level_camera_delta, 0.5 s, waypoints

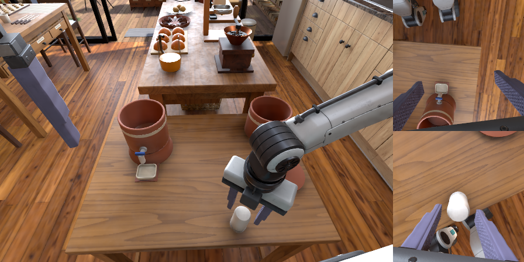R 119 485 181, 0 100 1, 84 0 -54, 60. L -239 196 156, 0 100 0, -97 0 -26, 128. Base. Head -15 47. Camera 588, 0 73 68, 100 0 0

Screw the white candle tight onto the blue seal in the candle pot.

R500536500500500500460 L500500500 B500500500 E500500
